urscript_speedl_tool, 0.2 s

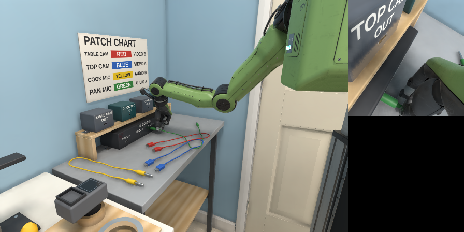R -77 349 938, -24 95 -19, 46 28 84, 0, tips 12 39 125, 24 51 126, 6 49 124, -10 42 56. Base. Camera 1174, 0 29 96, 100 1 0

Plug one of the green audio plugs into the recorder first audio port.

speedl(in_tool([0.008, -0.003, -0.006, 0.00, 0.00, 0.00]), a=5)
rq_move(255)
set_thumb([0.000, 0.000, 0.000])
set_index([0.000, 0.000, 0.000])
set_middle([0.000, 0.000, 0.000])
set_ring([0.000, 0.000, 0.000])
set_base([0.000, 0.000, 0.00])
